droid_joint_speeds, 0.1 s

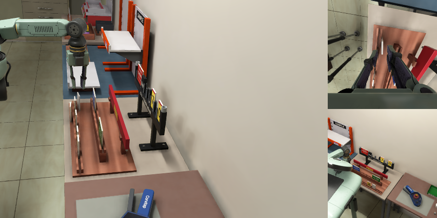R joints -94 102 74 121 71 97 -120, 561 204 932, 0 -1 -100, 100 0 0, 24. Torso joints 618. Base. Camera 318 -1165 1530, 39 80 -45, 91 -39 9

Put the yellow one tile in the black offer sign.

[-0.01, -0.04, 0.08, 0.02, 0.07, -0.05, 0.02, 0.80, 0.000, 0.000, 0.000, 0.00]
